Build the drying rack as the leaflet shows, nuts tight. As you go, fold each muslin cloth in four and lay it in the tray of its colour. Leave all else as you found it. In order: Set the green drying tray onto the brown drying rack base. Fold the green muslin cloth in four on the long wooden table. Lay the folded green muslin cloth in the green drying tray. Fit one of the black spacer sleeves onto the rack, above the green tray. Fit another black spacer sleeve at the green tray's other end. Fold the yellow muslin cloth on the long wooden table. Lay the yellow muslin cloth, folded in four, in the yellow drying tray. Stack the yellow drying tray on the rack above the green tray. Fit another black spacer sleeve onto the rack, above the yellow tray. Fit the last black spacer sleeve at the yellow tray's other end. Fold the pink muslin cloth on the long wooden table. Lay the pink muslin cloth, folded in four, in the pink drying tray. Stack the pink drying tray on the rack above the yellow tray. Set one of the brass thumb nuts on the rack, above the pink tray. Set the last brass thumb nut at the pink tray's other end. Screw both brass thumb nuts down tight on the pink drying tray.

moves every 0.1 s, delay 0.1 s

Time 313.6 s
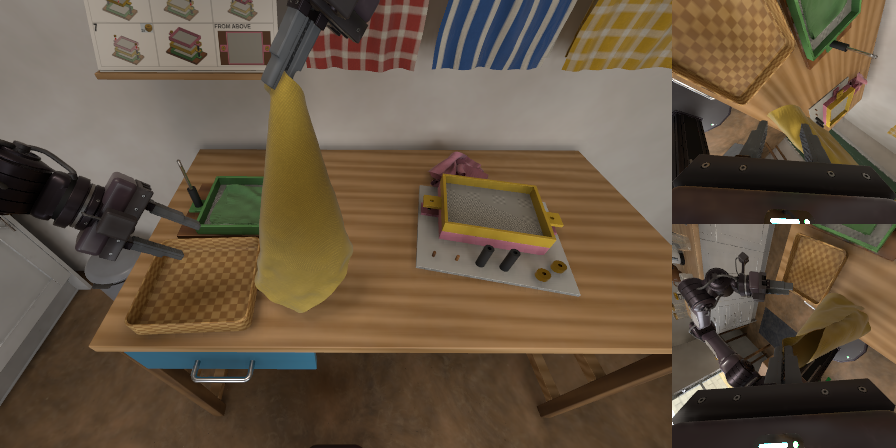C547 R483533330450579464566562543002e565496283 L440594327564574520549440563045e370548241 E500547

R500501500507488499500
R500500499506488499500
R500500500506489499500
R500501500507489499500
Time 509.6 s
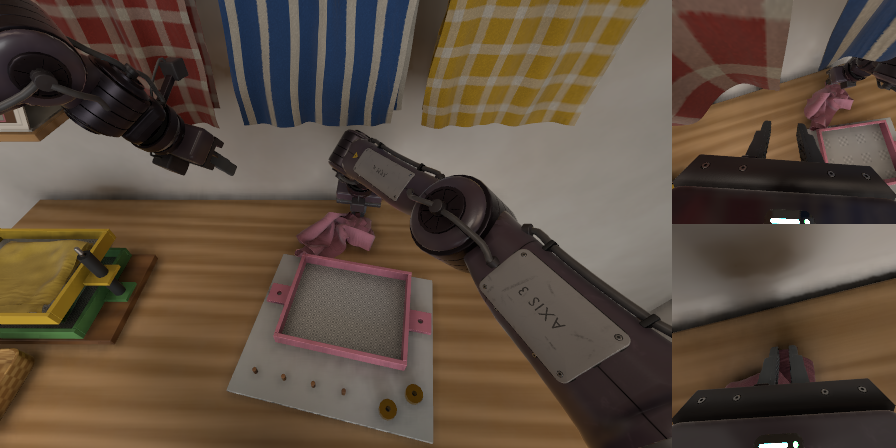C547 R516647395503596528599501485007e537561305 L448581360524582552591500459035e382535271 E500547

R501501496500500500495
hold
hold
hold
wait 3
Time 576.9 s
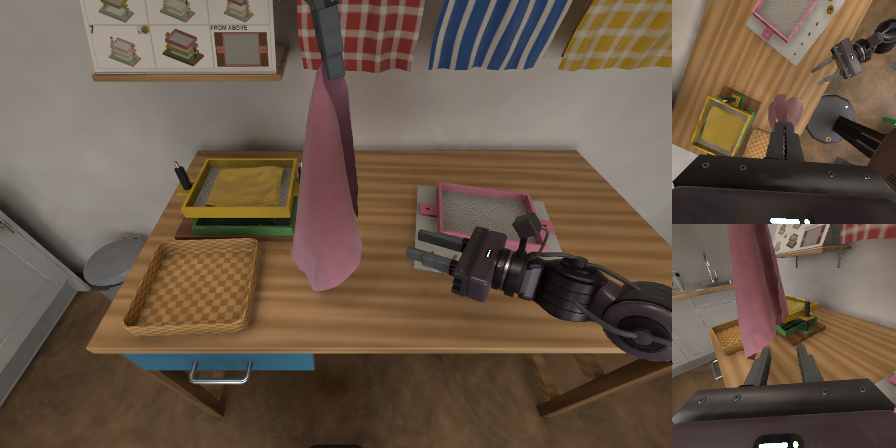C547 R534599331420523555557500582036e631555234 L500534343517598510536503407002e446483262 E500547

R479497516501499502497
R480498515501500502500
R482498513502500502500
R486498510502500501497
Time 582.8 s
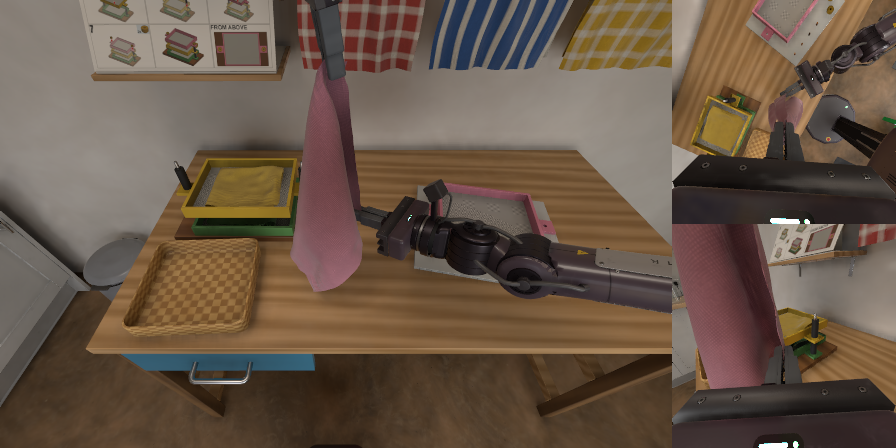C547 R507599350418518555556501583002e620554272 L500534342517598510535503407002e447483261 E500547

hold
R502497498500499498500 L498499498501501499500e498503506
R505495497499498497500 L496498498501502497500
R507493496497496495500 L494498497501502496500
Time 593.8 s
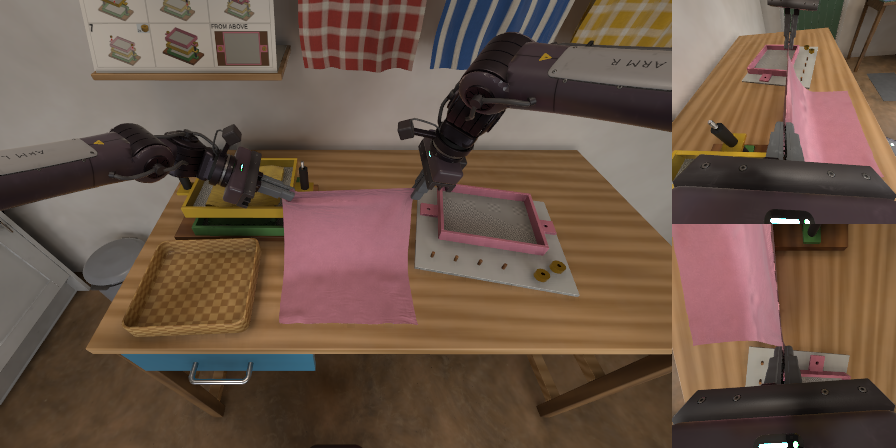C547 R542606368479596517500483599002e593522291 L477604367585552510501517401002e393541286 E500547

R501503490501500499500 L499504490502500503500
R501504486502500498500 L499506485502499504500
R501506482503500498500 L499507481503499505500
R502508479503500498500 L498509479503499506500e492498491
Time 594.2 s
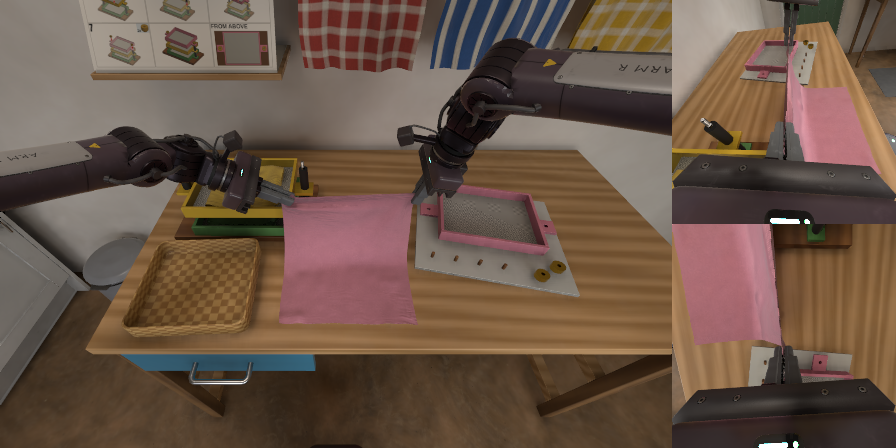C547 R542607366480596518500482598002e596522289 L477606365583555511501519402002e391540284 E500547

R502509478503500498500 L498511478503499507500e490501490
R502511479503501499500 L499512478503498508500e490503490
R502513479504501499500 L499514479504498508500e493502492
R502514479504500498500 L499515479504498509500e494502493
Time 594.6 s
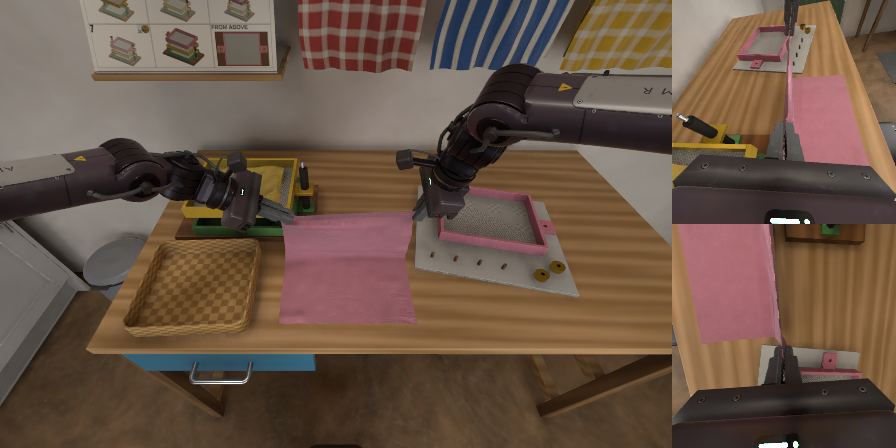C547 R543612357483596523500477597002e602523286 L477611355577562516501524403002e387540280 E500547

R501514480504500498500 L498514479503498509500e495500494
R501514479503501499500 L498514479503498509500
R502514479503501499500 L499515480504497509500
R502515480504500499500e510513496 L499516480504497509500e496507496
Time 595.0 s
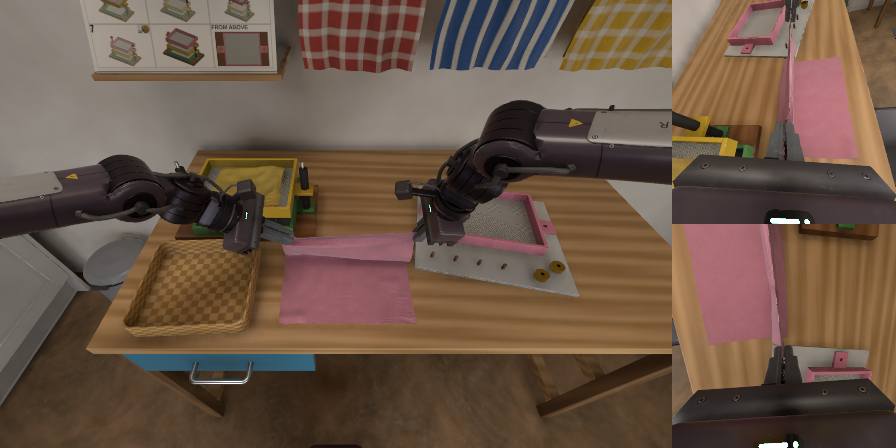C547 R542618348485595528500472596002e606525283 L477617347568570522501529404002e384540276 E500547

R502516481504500499500e512519496 L498516480504497509500e496508497
R502517481504500499500e512521496 L498516480503497509500
R502516481504500500500e510522496 L498516481503497509500
R502516481503501500500 L498517481504497509500
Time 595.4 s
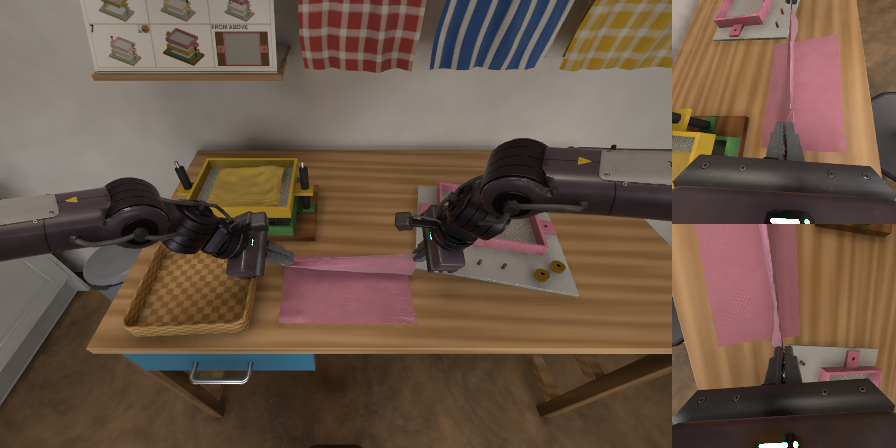C547 R542625340486593533499466594002e611532281 L477624339558576528501534406002e382542274 E500547

R502516482503501500500 L498517481504497509500e501507503
R502517482504500499500 L497517481503497508500e501511503
R502517482504500499500 L497517482504496507500e500510502
R501517481504500500500e507515495 L497517482504496507500
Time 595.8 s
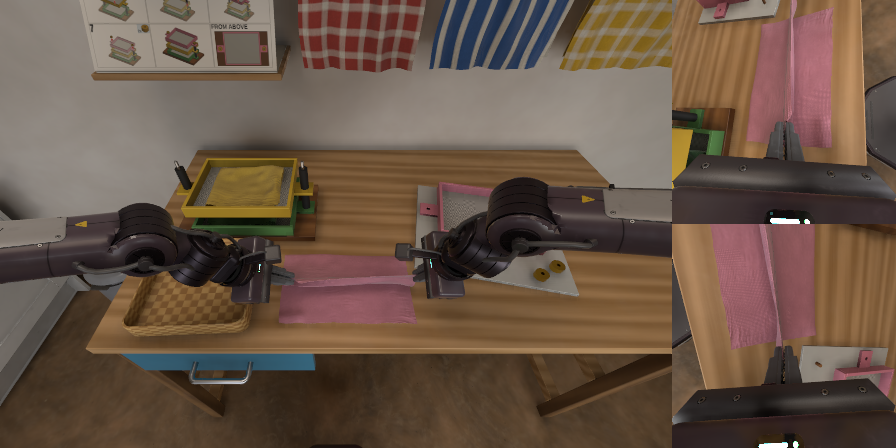C547 R542632333486591538500461592002e615537279 L477631331548581534500539408002e382545275 E500547

R501516482504500500500e509520493 L497517482504497507500
R502516483504500499500e507519494 L498516483504497507500
R503514485504500499500e506517493 L498515485503497506500e503511506
R502511488503500500500e506514494 L497512488503498505500e501512503
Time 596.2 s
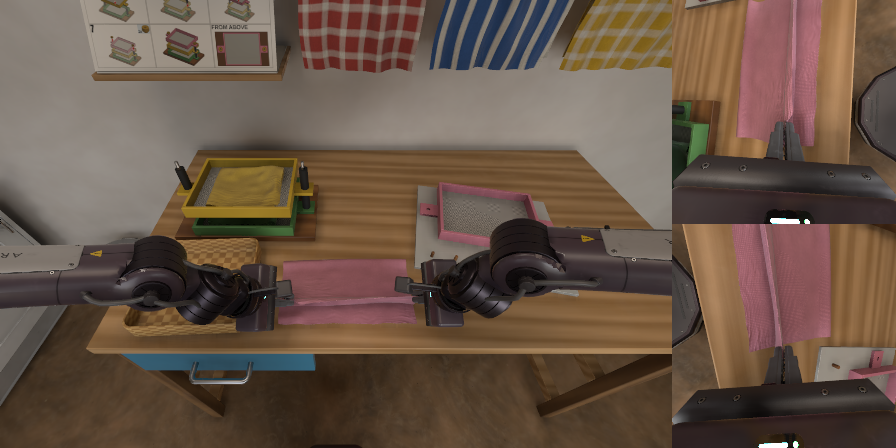C547 R542639326486589543499456590002e618545276 L476639324539582541501544410002e383548277 E500547

R502508491502501500500e504511495 L497508491502498504500e501510502
R502504494e503508497 L497504495
Re501503499
hold
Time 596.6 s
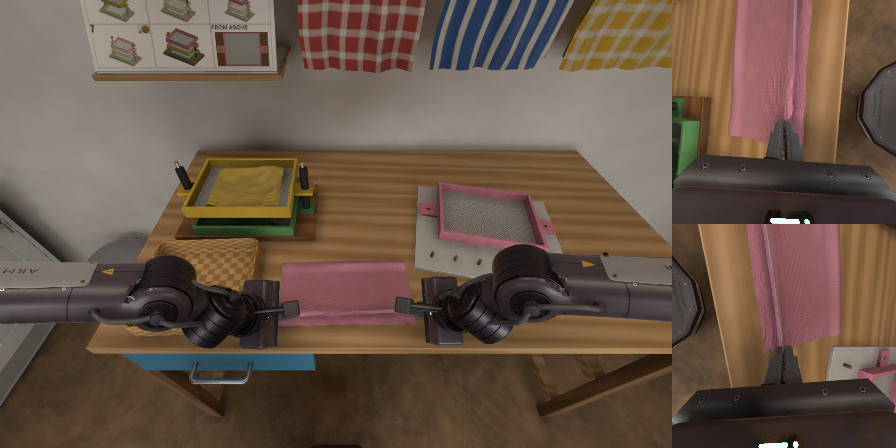C547 R542643322485588546500454589002e620550274 L476643320534583544501547412002e384552278 E500547

hold
R502500499500500499518 L497500499501500501518
hold
L497501499500499501500
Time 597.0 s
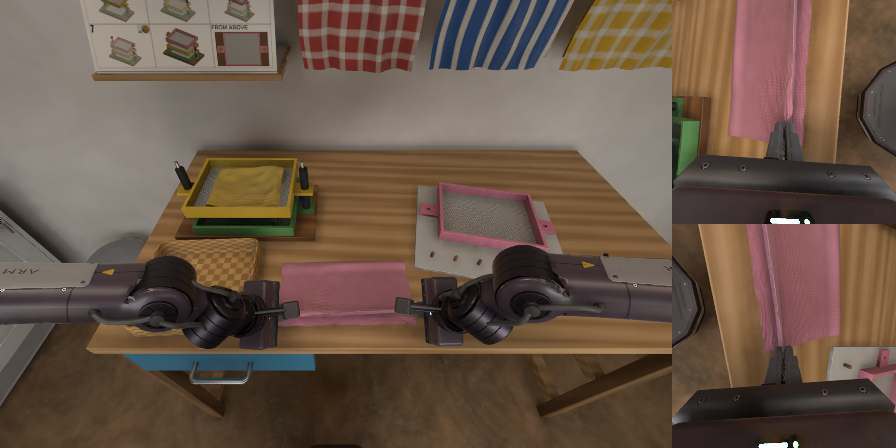C547 R542643322485588546500454589002e620550274 L476643320534583544501547412002e384552278 E500547

R501499500
hold
hold
hold
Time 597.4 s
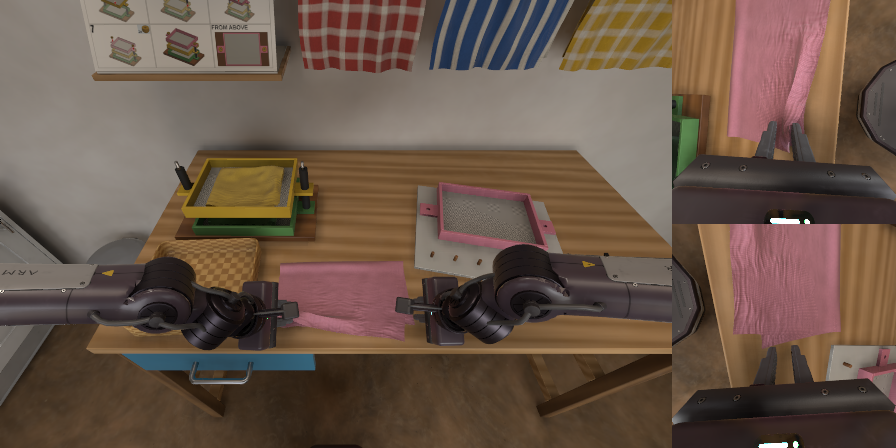C547 R543643322486588546500454589020e620550274 L476643320533583545501547412020e384552278 E500547

hold
hold
L501499499
R499500499 L502499500
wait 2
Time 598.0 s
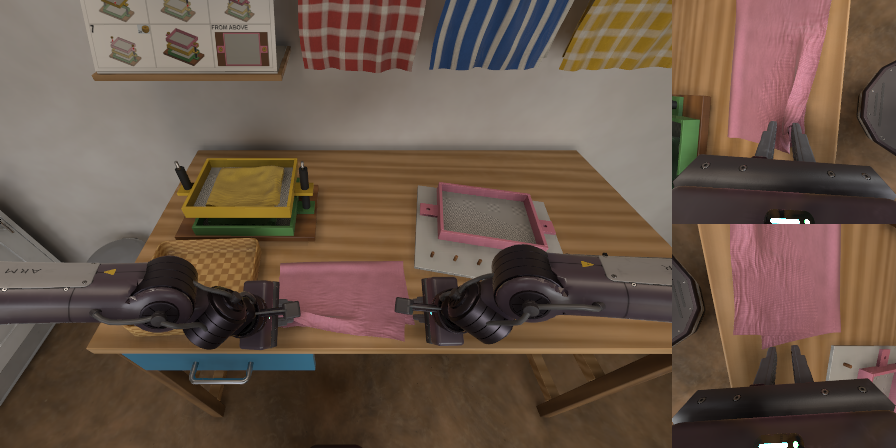C547 R542643322486588546499454589020e620550274 L476643320533583545501547412020e384552278 E500547

L500500499
hold
R500499498
R500499493 L500499494
R500498487499500500500 L500497489499500501500
R500495482497500499500 L500494484496499502500
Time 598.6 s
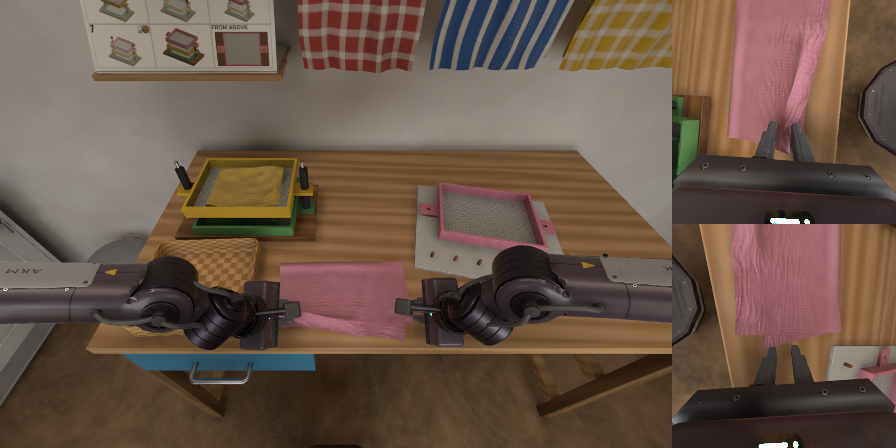C547 R542643321486588546500454589020e620550273 L476643319533583545501547412020e384552278 E500547

R501491480495501499500 L500490482494498503500
R502487484491504499500 L498485485492497504500
R504483490489507499503 L496480491491496504500
R505483497490510500500 L495480497491494503500
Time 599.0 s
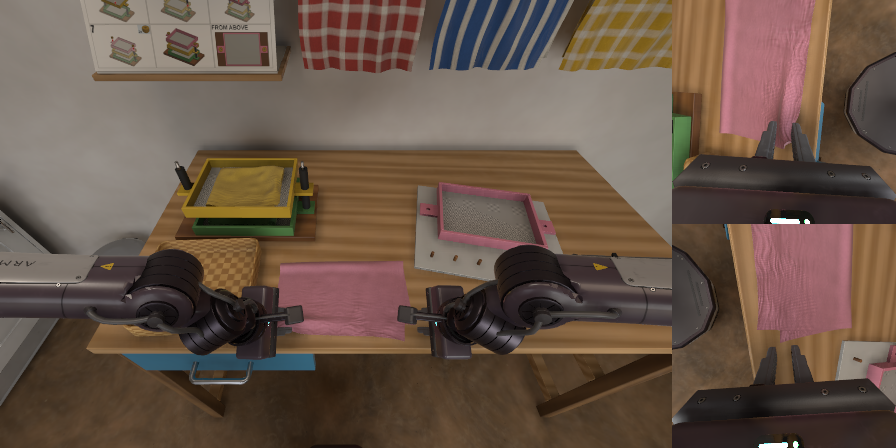C547 R543640314488591539502461592020e620548274 L476639313529588538501540408020e386549281 E500547

R505486503491513501505 L495482501493493501500
R504487506492515502500 L495483502494493501500
R504487506492515502500 L494483502494493501500
R504487506492515502500 L495482503494493500500
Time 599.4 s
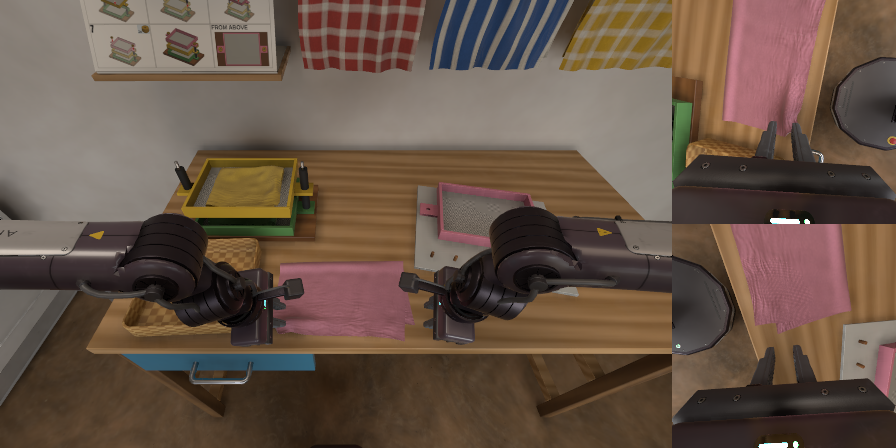C547 R545634314492596528517473595025e617543276 L474632313524592531508530405020e388543282 E500547

R504488506493514502504 L495483503495493500500e504488500
R503490506494515502500e496492504 L494484503496493500500
R502493507494515502500 L493485504498492500500
R500496508496515501500 L491487504499491500500
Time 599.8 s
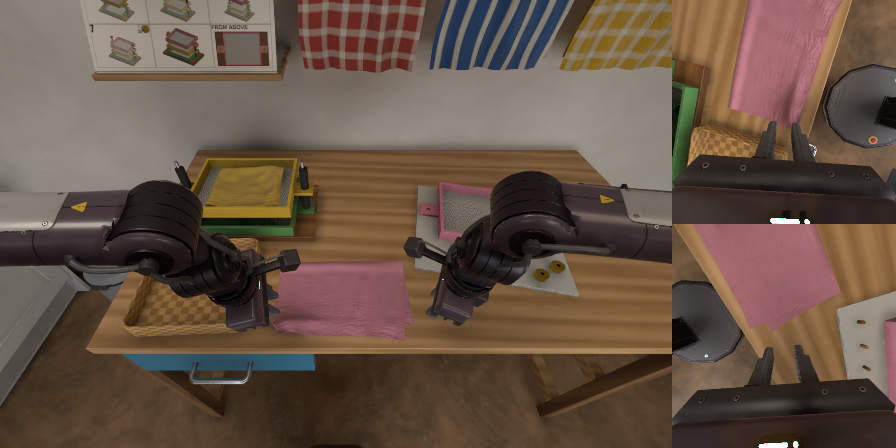C547 R547628317494598518542486590029e616540278 L471623314520595525520521404020e388538281 E500547

R499498508497516501500 L490487505500491499500
R499500508497517501500 L490488505501492498500
R499500508497517501503 L490488504501492499500
R498500508497516501500e490495510 L490488505501491499500
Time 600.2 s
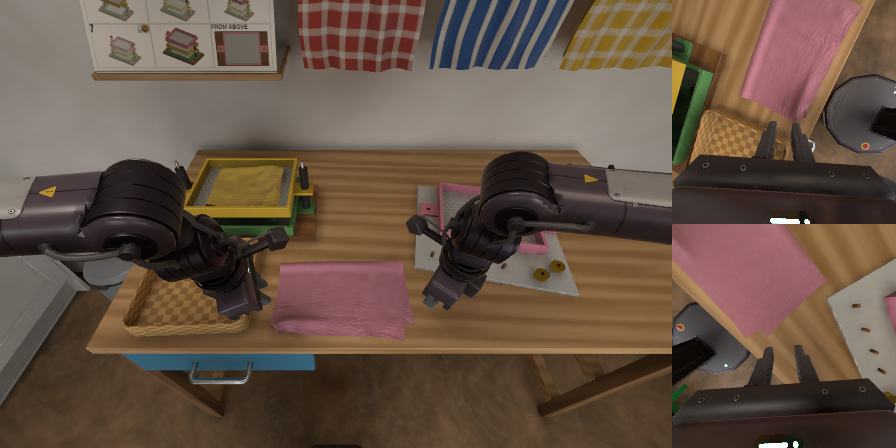C547 R547627321496599513563493578029e613539281 L467618317518595527533520408020e386536278 E500547

R498500508498516501500e489489509 L491488505500491499500
R499499509498516501500e490492508 L490488504500491499500
R499499509497516501500 L490487504501491499500
R499499508497516501500 L490487505501491499500
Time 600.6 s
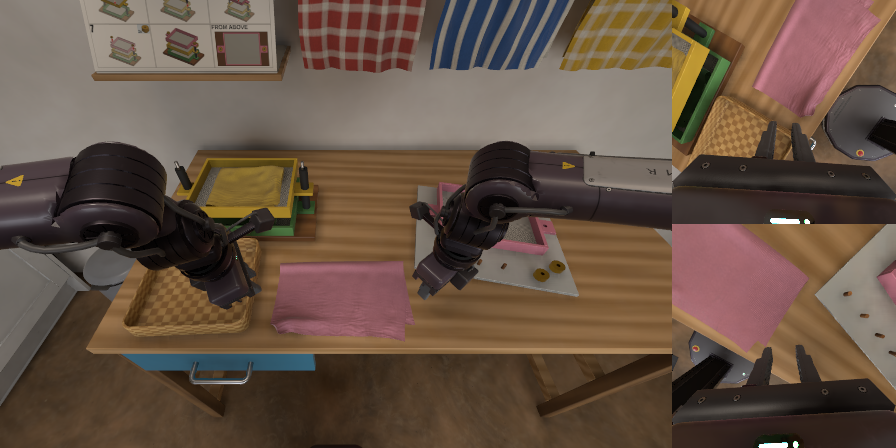C547 R546628325497600509580496560032e609537285 L463613319515594530545520413020e384535275 E500547

R499500508497516501500e491498508 L490488505501491499500
R499500508497516501500e490496508 L490488505501491498500
R499499508498517500503 L490488504501492499500
R498499508498517501500 L490488504501492499500
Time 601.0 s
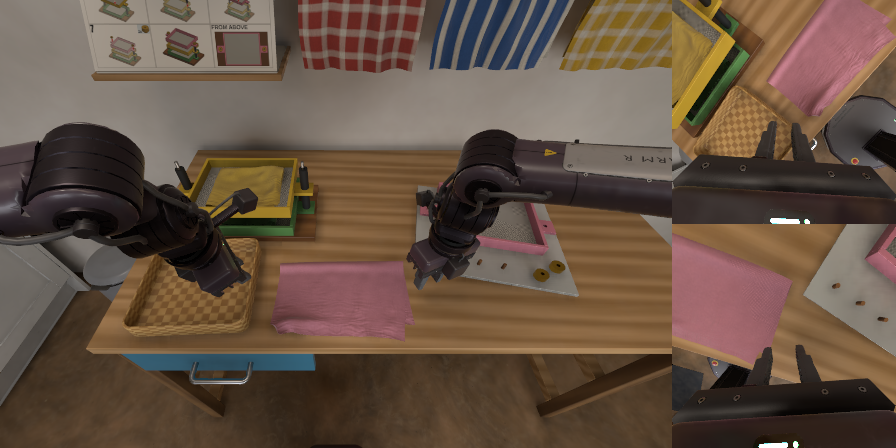C547 R546628329498600505592500538032e606536287 L458608322513593533558520421020e382535271 E500547

R499499508497516501504e491498507 L490488504500491499500
R500500507497515501500e491497506 L491489504500491499500e499494496
R499499507498513501500 L492489504501493499500e500492495
R499499505499510501500 L494491502501494499500e500493496
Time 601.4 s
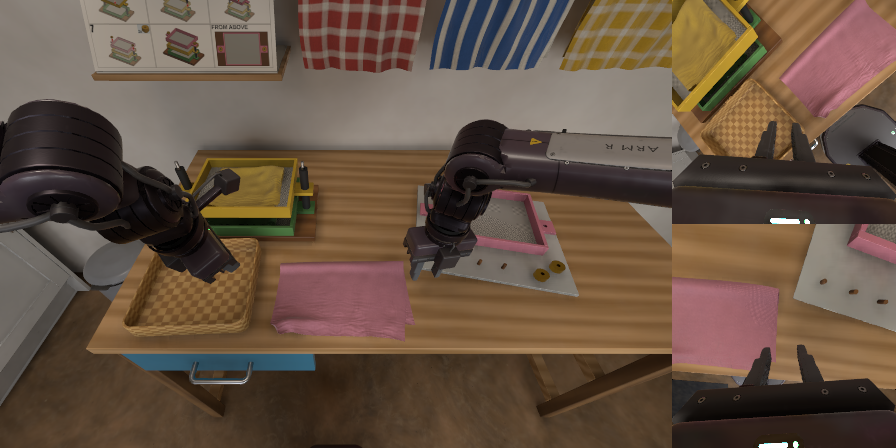C547 R545628333497600501599502514036e603535290 L454603324510593535568520429020e381533269 E500547

R499499503499508500500 L496494501500496499500e501495498
L498497500500498500500
hold
hold
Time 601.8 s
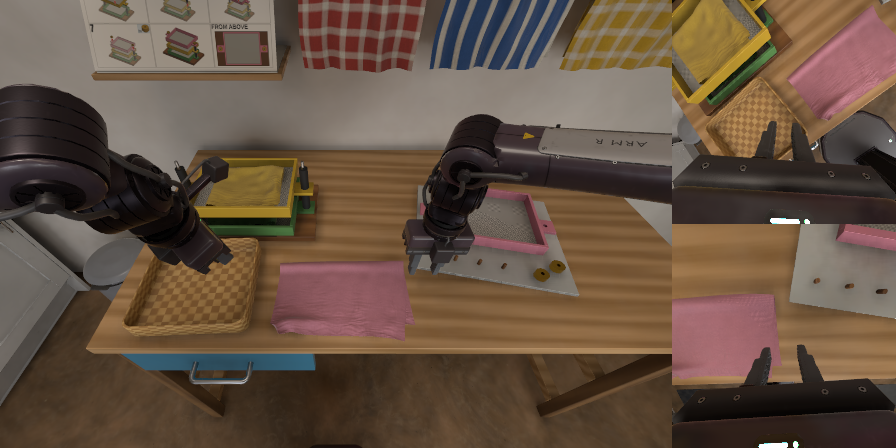C547 R545627335497600500600503502036e602536291 L452600325509593536572519433020e381531267 E500547

hold
hold
R501499499
hold
R501499499
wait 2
R499502495
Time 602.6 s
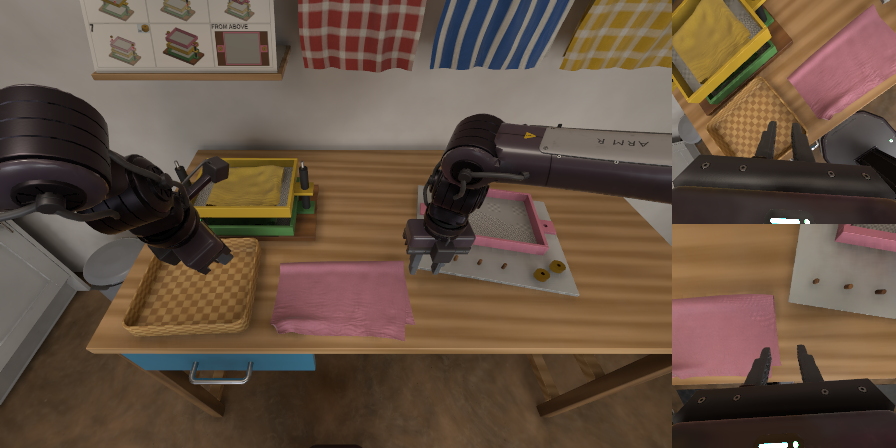C547 R545627335497600500600503502036e602535291 L452600325509593537572519434020e381531267 E500547

R498504490500500499500
R497507485
R496509481500500498500
R496510478500500497500
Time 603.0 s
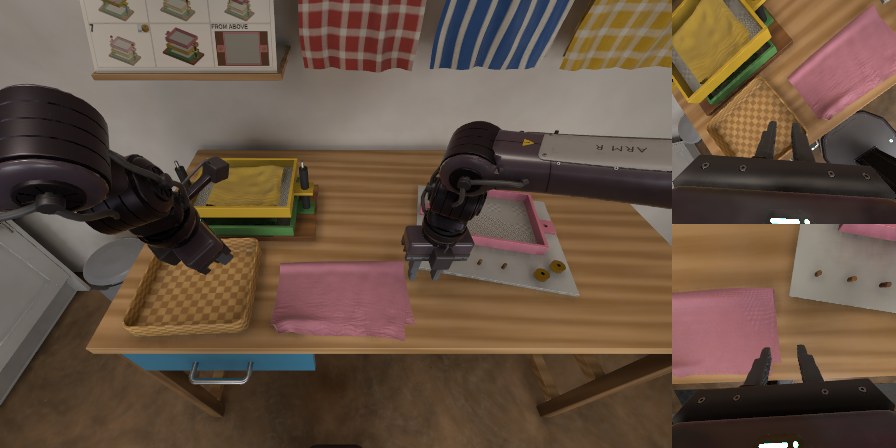C547 R544629331498600500600502502036e602536291 L452600325509593536572519434020e381531267 E500547

R495511477500500497500
R495512476500500498500
R495512476500500498500
R495513477500500497500
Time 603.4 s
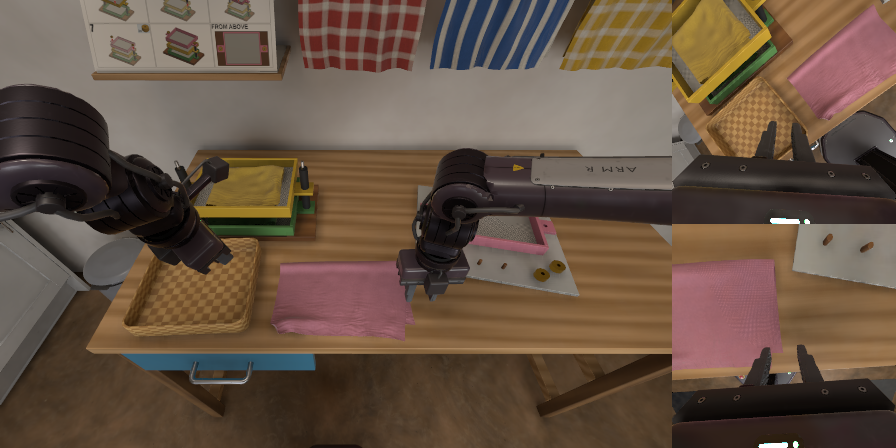C547 R542634322502600500600498502036e602539292 L452600325509593537572519434020e381531267 E500547

R495514478500500497500
R496515482
R497516486
R498515491
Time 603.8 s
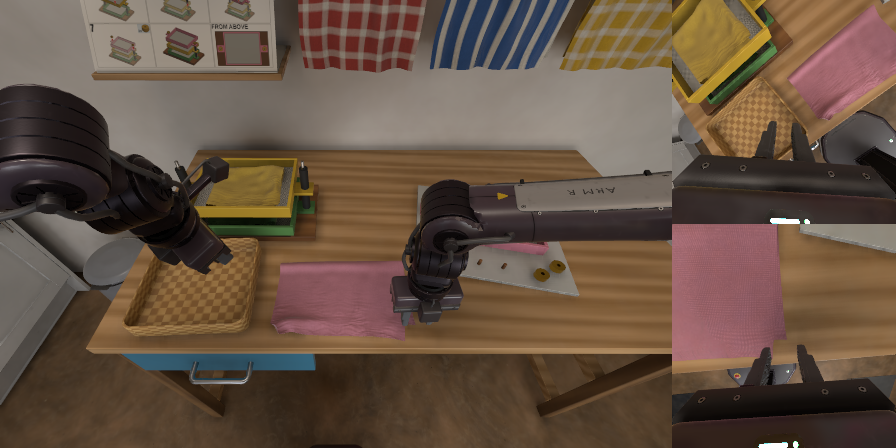C547 R540641313506600500600494502036e600542294 L452600325509593537572519434020e381531267 E500547

R498511494e497503503
R499505497
hold
hold
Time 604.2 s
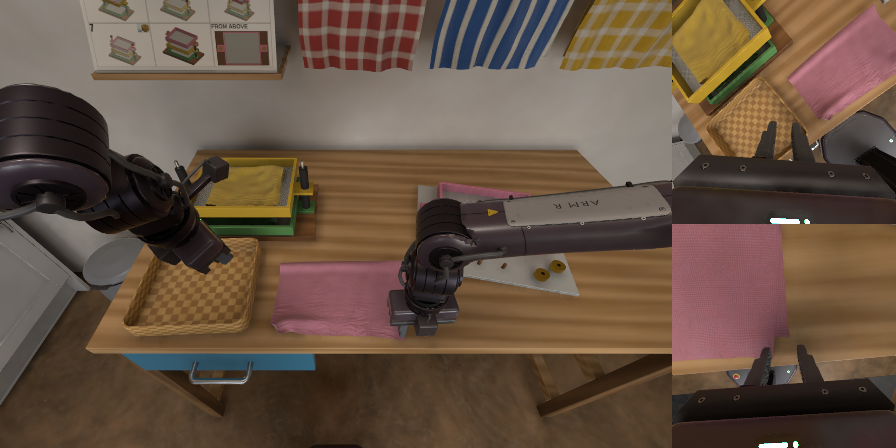C547 R539646310506600500600494502036e599543295 L452600325509593536572519434020e381531267 E500547

hold
R500502499
R499505499
hold
hold
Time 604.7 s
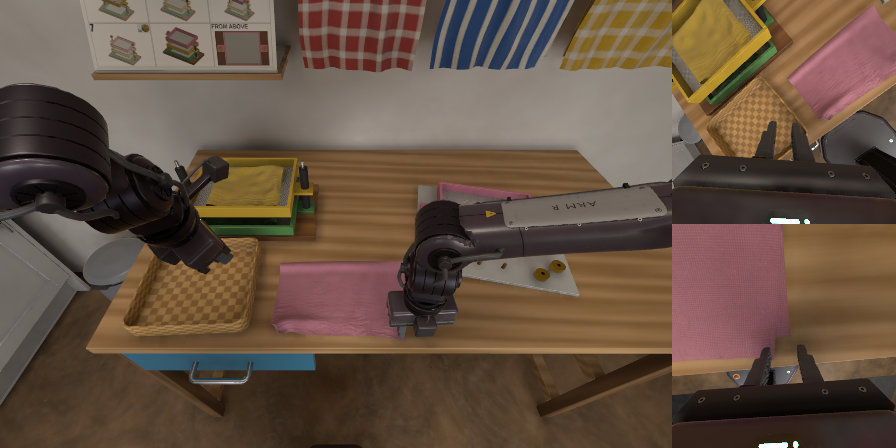C547 R539647310505600500600495502036e598544295 L452600325509593537572519434020e381531267 E500547

hold
R501500499
hold
hold
R500500499
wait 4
R500501499
hold
hold
hold
R502501500
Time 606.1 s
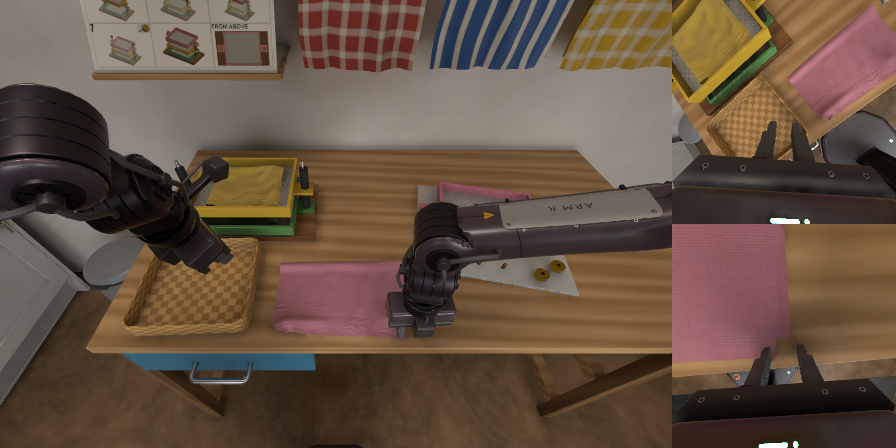C547 R538647310505600500600495502036e598544296 L452600325509593537572519434020e381531267 E500547

R503501500
R505501500
R506501500
R507501500
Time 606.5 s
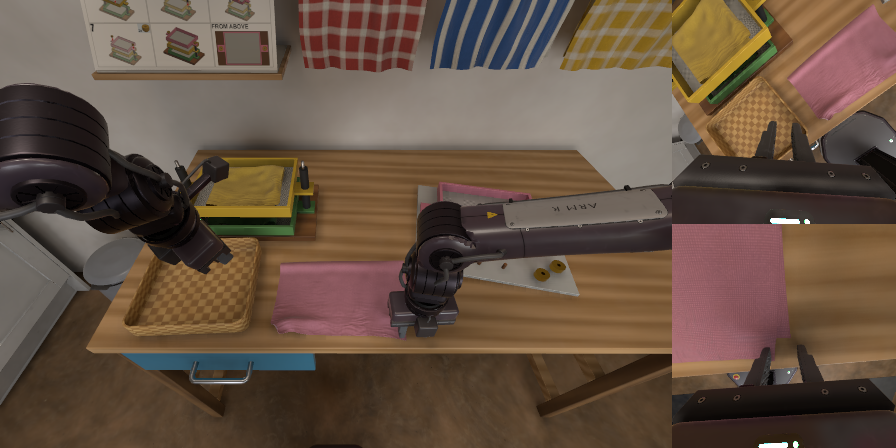C547 R539647311505600500600495502036e599544295 L452600325509593537572519434020e381531267 E500547

R507501501
R508501501
R508501501
R507501500
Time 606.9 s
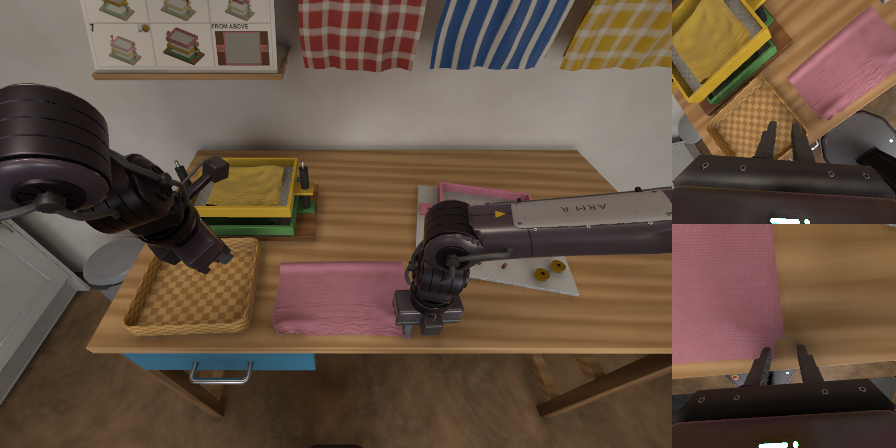C547 R542647311505600500600495502036e601544294 L452600325509593537572519434020e381531267 E500547

R507501500
R506501500
R505501500
hold
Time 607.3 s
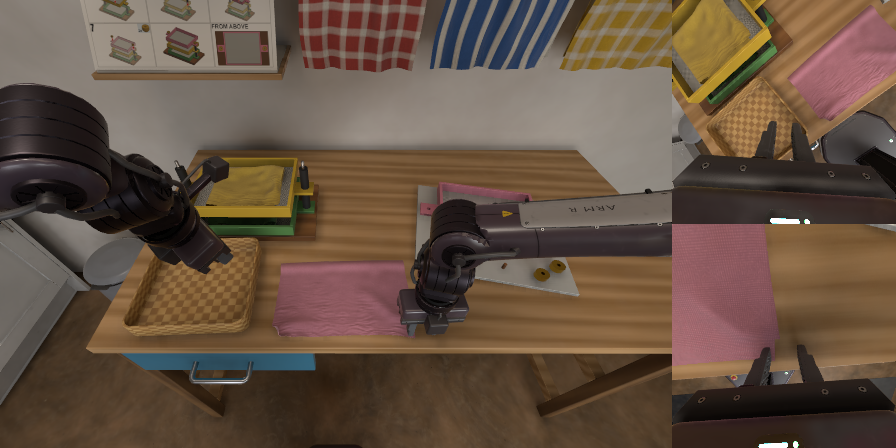C547 R544647312505600500600495503036e603544292 L452600325509593537572519434020e381531267 E500547

hold
hold
R501497500
R501493501
R500490504
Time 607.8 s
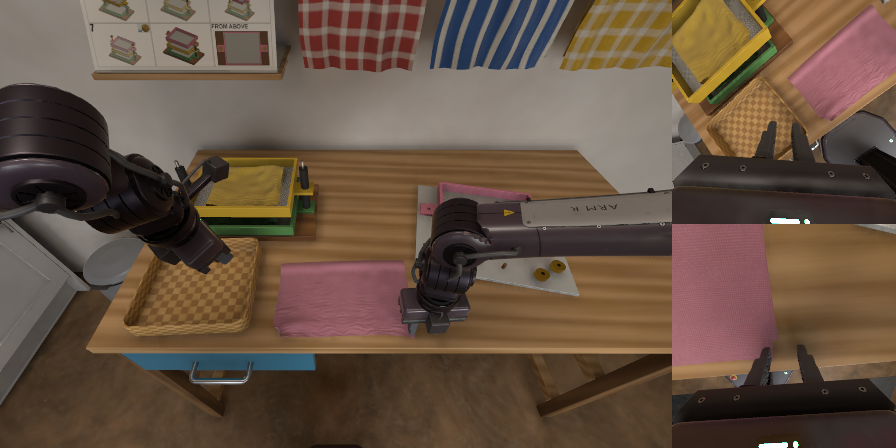C547 R544647312505600500600495502036e603544292 L452600325509593537572519434020e381531267 E500547

R498490508500500501500
R495492514500500503500
R494495518500500504500
R494497520500500504500
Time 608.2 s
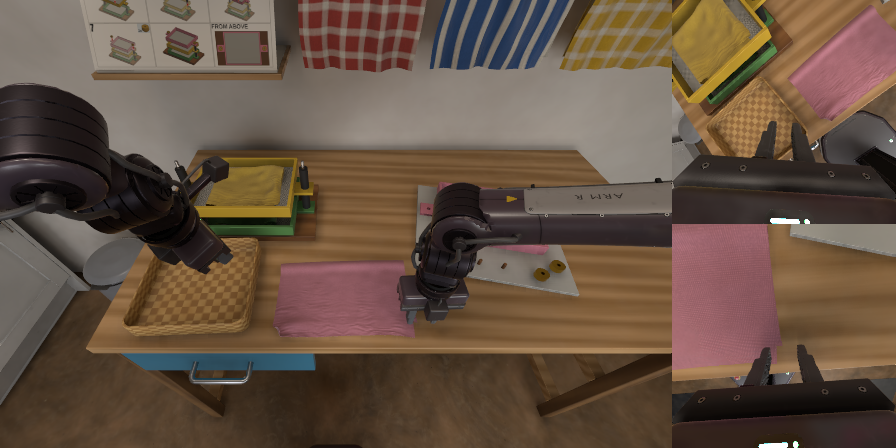C547 R543643317502600500600498502036e603543292 L452600325509593537572519434020e381531267 E500547

R494498520500500503500
R493499520500500503500
R494501519500500503500e490499507
R495504517
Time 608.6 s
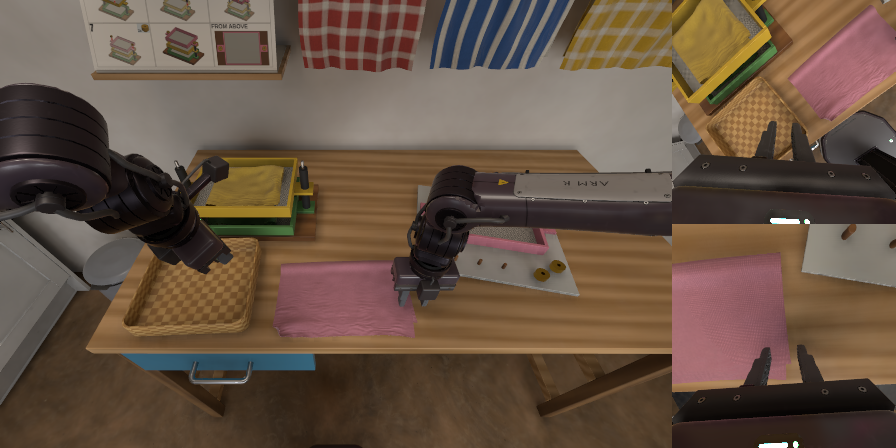C547 R540643326497600499600503502036e601543293 L452600325509593537572519434020e381531267 E500547

R496506515
R498506511
R499504508
hold
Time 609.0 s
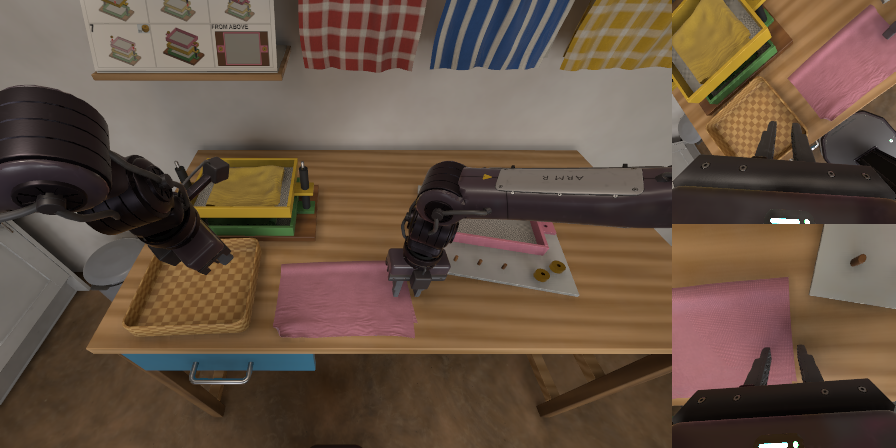C547 R539645333497600499600503502036e597544296 L452600325509593536572519434020e381531267 E500547

R500500500
hold
hold
R501502499
R501504498
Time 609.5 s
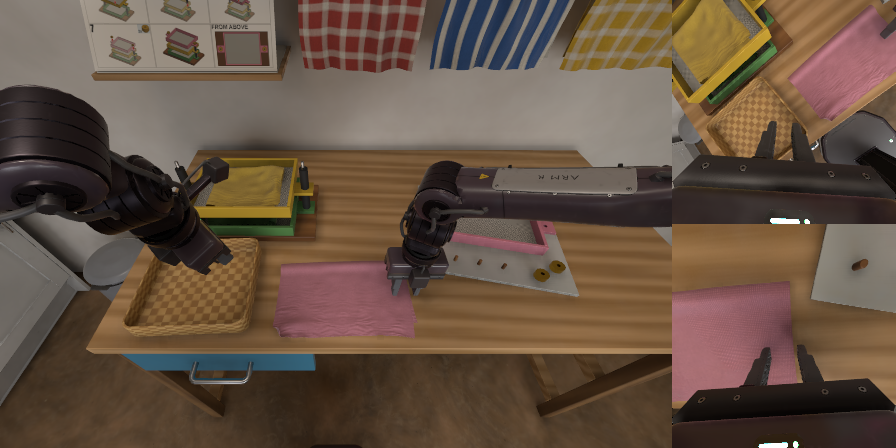C547 R538646333497600499600503502036e596544297 L452600325509593537572519434020e381531267 E500547

R501505498
R500504498
R500502499
hold
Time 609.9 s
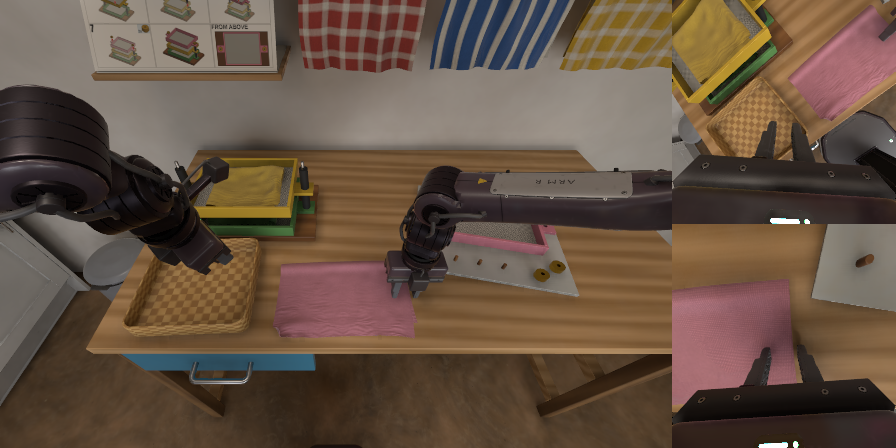C547 R538648333497600499600503502036e596545297 L452600325509593537572519434020e381531267 E500547

hold
R500500499
R500501499
hold
hold
hold
hold
R500502499
hold
hold
R500502499500500500494
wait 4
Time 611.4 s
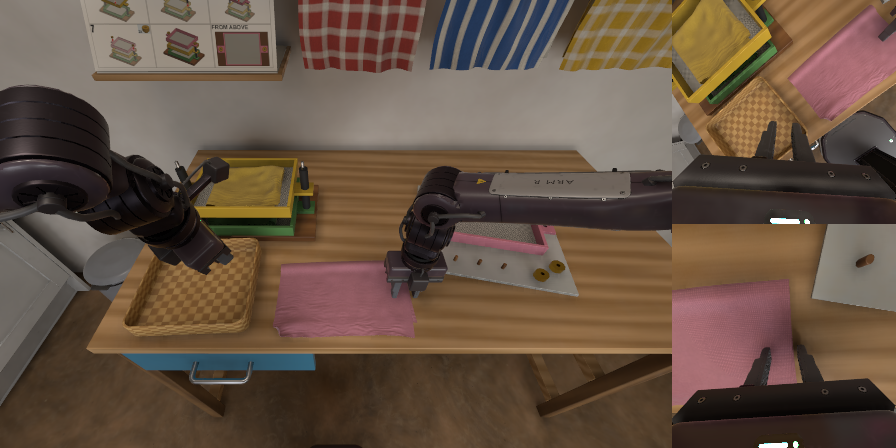C547 R538648333497600499600503502035e596545297 L452600325509593537572519434020e381531267 E500547

hold
R501502498500500500494
hold
hold
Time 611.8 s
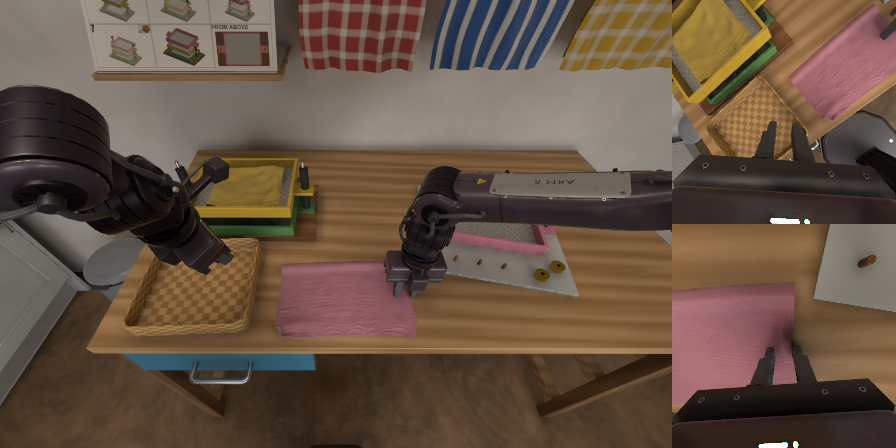C547 R538648333496600500600504502024e596545297 L452600325509593537572519434020e381531267 E500547

hold
R502502498500500500494
hold
hold
hold
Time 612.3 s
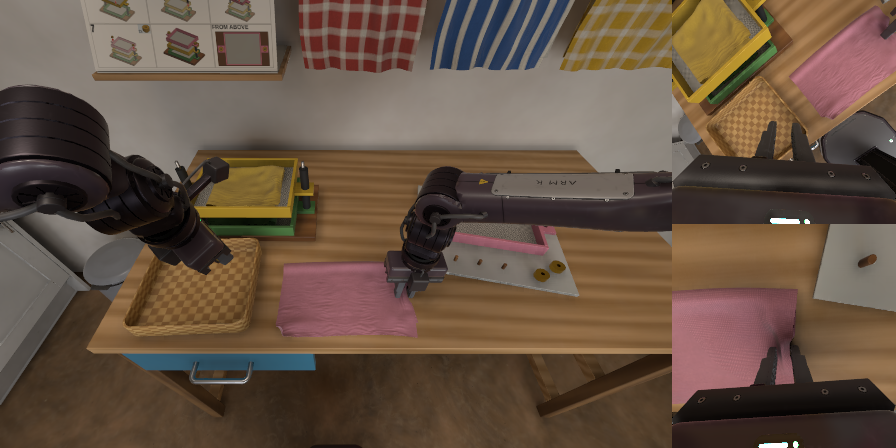C547 R538648333496600500600504502019e597546297 L452600325509593537572519434020e381531267 E500547

R502502499500500499494
hold
hold
hold
R502502498500501499493
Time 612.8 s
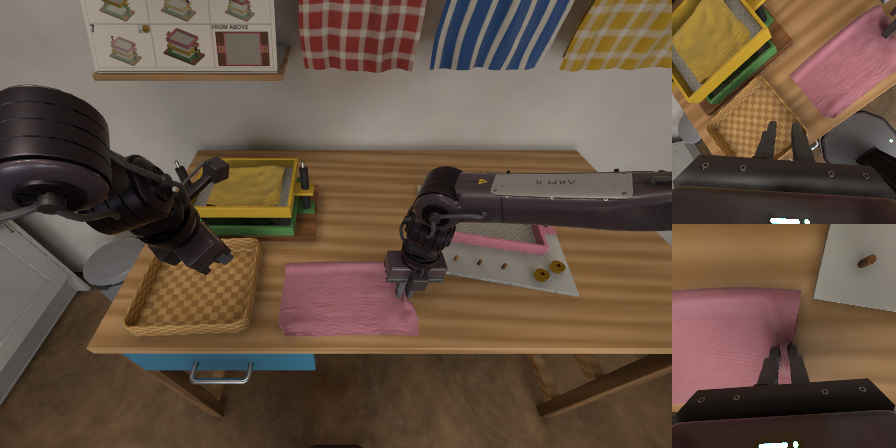C547 R538648333496600500600504503014e596545297 L452600325509593537572519434020e381531267 E500547

R502502498500501499493
hold
hold
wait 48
R501496498
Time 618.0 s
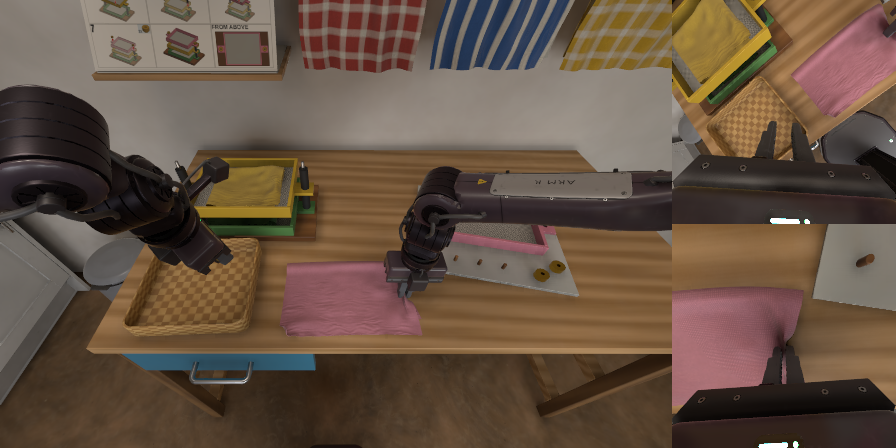C547 R538648333497600500600503502005e596545297 L452600325509593537572519434020e381531267 E500547

R500489498
R498481499
R497475499
R495470498500501500500
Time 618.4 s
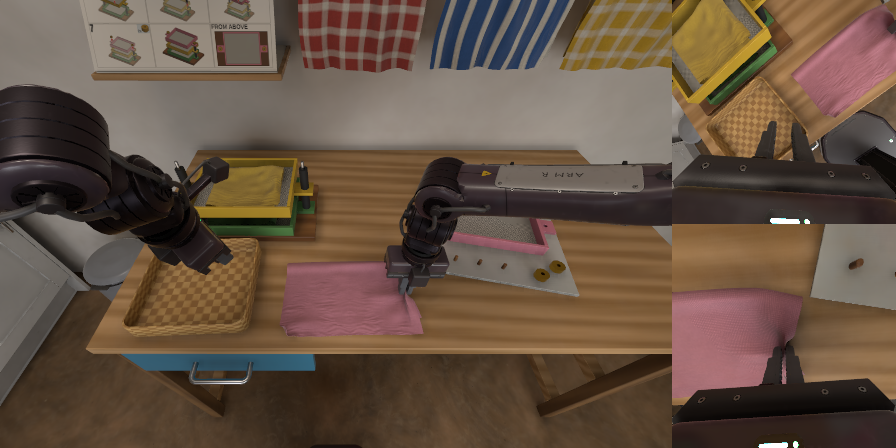C547 R538642333497600500600503502005e597543296 L452600325509593536572519434020e381531267 E500547

R493468497500503500500
R491468497501506499500e495480499
R490469496501507499500e490476500
R489469496501507499500e489474499
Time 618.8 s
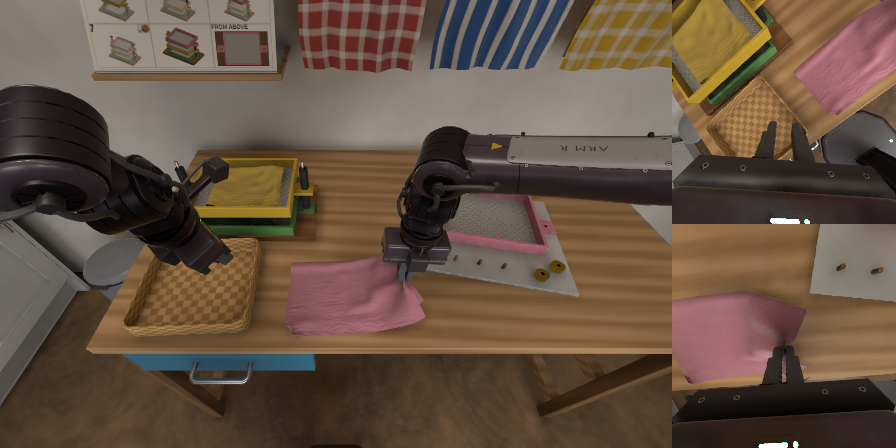C547 R534628332497600501600503495005e596536295 L452600325509593536572519434020e381531267 E500547

R489469496501508499500e490473497
R489469495501508499500e489474496
R490469495501508499500e487473495
R490470495501507499500e489477495
